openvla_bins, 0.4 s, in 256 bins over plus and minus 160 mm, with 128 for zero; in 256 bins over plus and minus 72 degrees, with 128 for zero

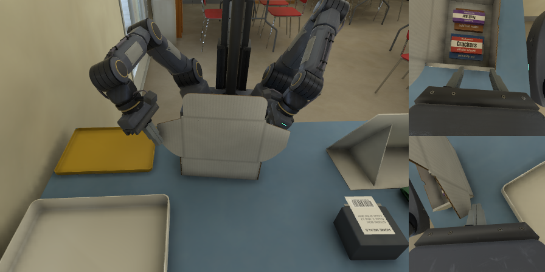R -134 12 763, 43 72 55, -38 69 -61, 0. L 194 0 909, -47 66 58, 7 -63 77, 60. Base. Camera 665, 1 -77 -63

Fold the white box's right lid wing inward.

136 103 165 128 128 128 11 128 128 128 128 128 128 138 128 128 128
